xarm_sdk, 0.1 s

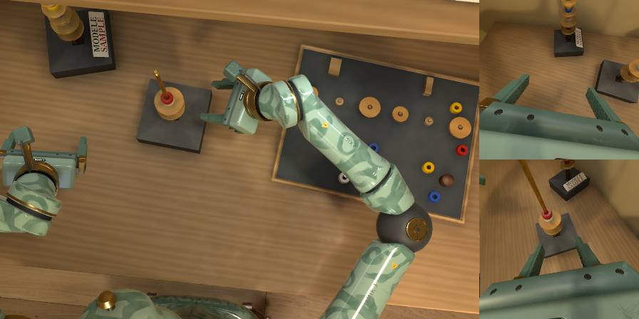R 624 -40 170, 16 69 -71, 98 -21 1, 59. L 503 248 218, 64 24 -73, 8 -97 -24, 110. Base. Camera 323 -120 1154, 19 2 -98, 10 -100 0
right.set_servo_cartesian([624.0, -39.8, 170.3, 179.6, -45.1, 77.9])
right.set_gripper_position(453)
left.set_servo_cartesian([503.3, 248.3, 217.9, -161.7, -39.6, -7.2])
left.set_gripper_position(850)
base.move(0.0, 0.0, 0.0)

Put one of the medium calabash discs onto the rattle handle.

right.set_servo_cartesian([635.7, -103.0, 153.6, 179.6, -45.1, 76.9])
left.set_servo_cartesian([503.6, 248.4, 217.7, -161.6, -39.6, -7.2])
